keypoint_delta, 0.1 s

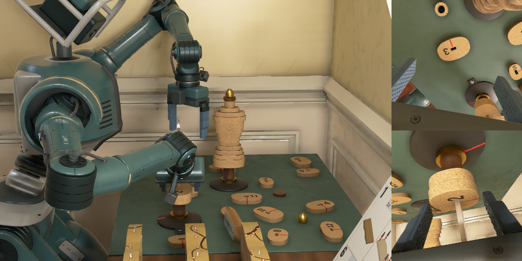R -40 550 1452, -1 68 73, -100 0 -2, 68. L -23 463 1650, 0 100 0, 72 0 -69, 104. Base. Camera 644, 0 27 96, 100 0 0

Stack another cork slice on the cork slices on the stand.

R503477475500500500500500500 L500500500 B500500500
